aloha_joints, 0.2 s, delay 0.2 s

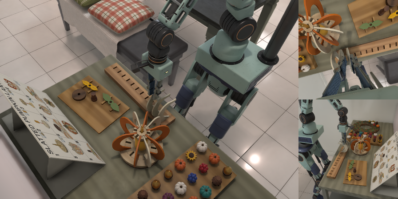R joints 22 15 14 125 -5 40 -3, 400 -65 147, 0 0 -100, -4 -100 0, 16. Torso joints 406. Base. Camera 888 368 939, -45 -42 -79, -73 68 6
[0.391, 0.253, 0.237, 2.190, -0.086, 0.702, -0.058, 0.12, 0.406, 0.000, 0.000, 0.000]

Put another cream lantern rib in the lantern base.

[0.382, 0.294, 0.228, 2.206, -0.103, 0.645, -0.045, 0.12, 0.406, 0.000, 0.000, 0.000]
